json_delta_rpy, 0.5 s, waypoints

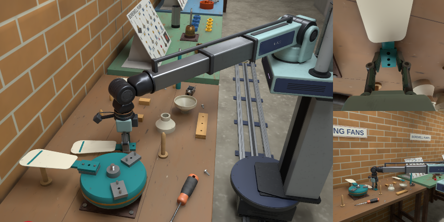R 700 589 886, -1 -3 -100, 21 -98 2, 37. Base. Camera 437 1435 1601, 11 -83 -54, -99 -15 2

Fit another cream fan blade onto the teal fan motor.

{"arm": {"position": {"x": 0.1, "y": 0.1, "z": 24.4}, "rotation": {"roll": 0.0, "pitch": 0.0, "yaw": -3.1}, "grip": 0.29}}
